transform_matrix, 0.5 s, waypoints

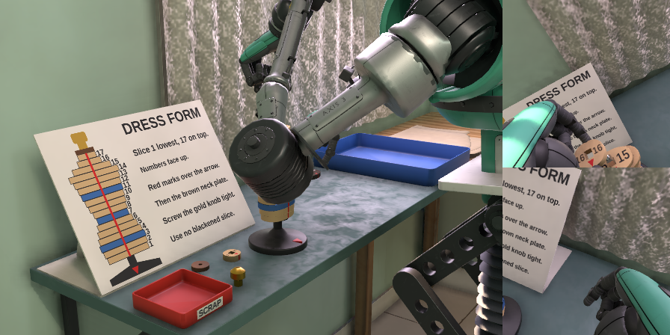R 436 -70 141, -1 39 -92, 100 2 0, 30, tips 15 16 124, 15 78 126, 6 43 74, -10 40 66, -21 39 60. L 411 111 307, 1 -19 -98, -100 -3 0, 18, tips 15 -24 125, 14 -69 125, 6 -44 66, -10 -42 59, -21 -41 53. Camera -295 1054 496, 60 -75 -27, -78 -62 -2
right matrix: -0.016 1.000 -0.010 0.436 0.919 0.019 0.394 -0.070 0.394 -0.003 -0.919 0.141; gripper: 0.030; thumb: 0.015 0.016 0.124; index: 0.015 0.078 0.126; middle: 0.006 0.043 0.074; ring: -0.010 0.040 0.066; little: -0.021 0.039 0.060
left matrix: 0.031 -0.999 0.011 0.411 -0.980 -0.033 -0.194 0.111 0.194 -0.004 -0.981 0.307; gripper: 0.018; thumb: 0.015 -0.024 0.125; index: 0.014 -0.069 0.125; middle: 0.006 -0.044 0.066; ring: -0.010 -0.042 0.059; little: -0.021 -0.041 0.053

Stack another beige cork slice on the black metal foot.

right matrix: -0.016 1.000 -0.010 0.436 0.919 0.019 0.394 -0.071 0.394 -0.003 -0.919 0.141; gripper: 0.029; thumb: 0.015 0.017 0.124; middle: 0.006 0.044 0.074
left matrix: 0.032 -0.999 0.010 0.411 -0.980 -0.033 -0.196 0.096 0.196 -0.004 -0.981 0.292; gripper: 0.003; thumb: 0.015 -0.030 0.123; index: 0.015 -0.062 0.124; little: -0.021 -0.041 0.054
